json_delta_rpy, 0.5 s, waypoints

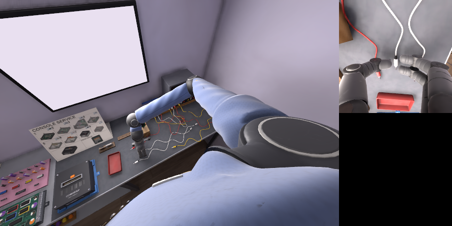R 519 4 23, 1 10 -99, -100 8 0, 16, tips 0 -20 159, 15 19 160, -15 18 160. Base. Head -29 52. Camera 124 -41 927, 54 -29 -79, -48 -88 0

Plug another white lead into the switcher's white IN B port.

{"arm": {"position": {"x": -1.6, "y": 1.2, "z": -13.0}, "rotation": {"roll": 0.1, "pitch": 0.1, "yaw": 4.9}, "thumb": {"thumb_x": 0.0, "thumb_y": -0.6, "thumb_z": -0.4}, "index": {"index_x": 0.0, "index_y": -0.3, "index_z": -0.1}, "middle": {"middle_x": 0.0, "middle_y": 0.1, "middle_z": 0.6}}, "head": {"pan": -0.1, "tilt": -0.1}}
